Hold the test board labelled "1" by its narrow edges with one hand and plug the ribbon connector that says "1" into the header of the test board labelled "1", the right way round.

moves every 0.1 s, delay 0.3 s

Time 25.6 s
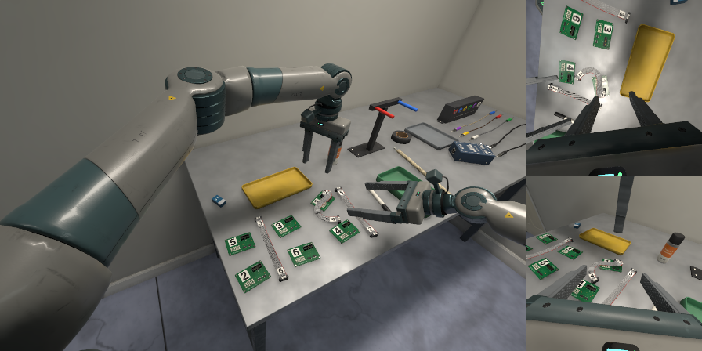C542 R573633373433550555563500578128e653579260 L544620396500600500423500563070e469546353

hold
hold
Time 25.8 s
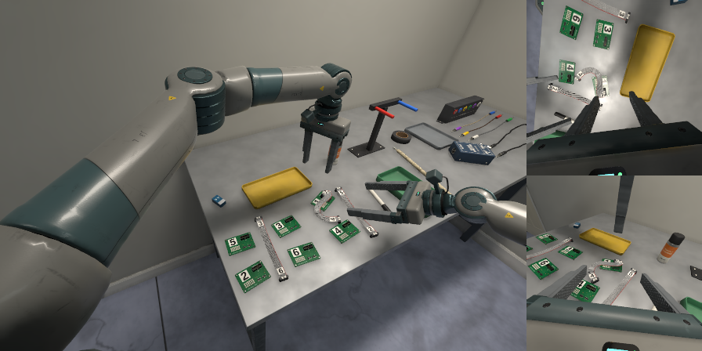C542 R573633373433550555563500578128e653579260 L544620396500600500423500563070e469546353

hold
hold
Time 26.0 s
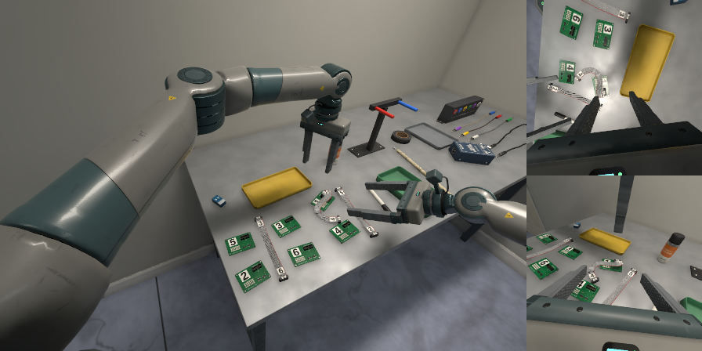C542 R573633373433550555563500578128e653579260 L544620396500600500423500563070e469546353

hold
hold
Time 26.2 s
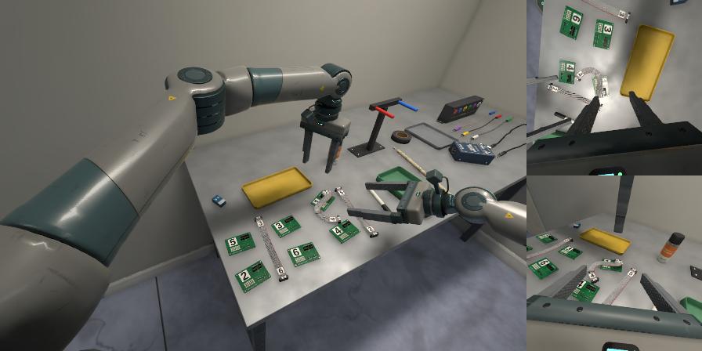C542 R573633373433550555563500578128e653579260 L544620396500600500423500563070e469546353

hold
hold
